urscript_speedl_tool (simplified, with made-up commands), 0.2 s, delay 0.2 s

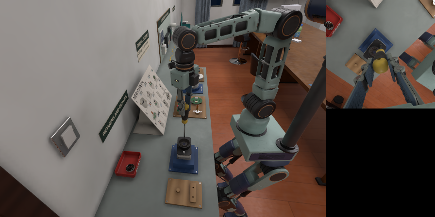R 60 433 551, 1 100 0, 66 0 75, 31. Base. Camera 731, -4 61 79, 100 7 0

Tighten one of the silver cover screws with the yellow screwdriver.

speedl(in_tool([-0.002, 0.001, 0.004, 0.00, 0.00, 0.00]), a=5)
rq_move(255)
set_base([0.000, 0.000, 0.00])
